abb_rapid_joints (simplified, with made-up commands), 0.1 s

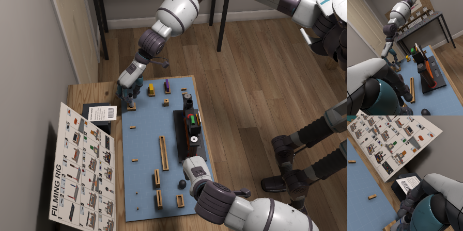R joints 129 45 -113 91 79 -34 24, 873 -181 85, 7 3 -100, 87 50 7, 11, tips 22 41 153, 34 72 154, 9 72 155. L joints 97 68 -61 101 120 -65 -52, 688 286 189, 5 -20 -98, -21 95 -21, 10, tips 22 -43 153, 33 -73 155, 9 -73 154. Torso joints 404. Base. Camera 828 760 1167, -9 -60 -79, -99 13 1
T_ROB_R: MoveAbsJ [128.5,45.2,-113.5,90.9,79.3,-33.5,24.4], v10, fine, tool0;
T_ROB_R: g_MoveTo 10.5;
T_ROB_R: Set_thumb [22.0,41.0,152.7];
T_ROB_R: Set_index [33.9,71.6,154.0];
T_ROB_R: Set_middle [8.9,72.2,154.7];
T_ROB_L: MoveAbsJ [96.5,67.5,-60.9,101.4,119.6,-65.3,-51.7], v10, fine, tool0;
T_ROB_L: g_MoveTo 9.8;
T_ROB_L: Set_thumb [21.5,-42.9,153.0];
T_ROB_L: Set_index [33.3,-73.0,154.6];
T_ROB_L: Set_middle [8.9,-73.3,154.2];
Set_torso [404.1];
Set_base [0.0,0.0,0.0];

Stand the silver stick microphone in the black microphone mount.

T_ROB_R: MoveAbsJ [130.2,46.3,-112.8,94.1,77.9,-35.7,26.9], v150, fine, tool0;
T_ROB_R: g_MoveTo 0.0;
T_ROB_R: Set_thumb [22.0,49.0,150.7];
T_ROB_R: Set_index [33.4,69.1,153.2];
T_ROB_R: Set_middle [9.1,67.6,152.8];
T_ROB_L: MoveAbsJ [96.5,67.6,-60.8,101.5,119.6,-65.3,-51.6], v10, fine, tool0;
T_ROB_L: g_MoveTo 10.0;
T_ROB_L: Set_thumb [21.5,-43.1,153.0];
T_ROB_L: Set_middle [8.9,-73.3,154.1];
Set_base [-0.1,0.0,0.0];
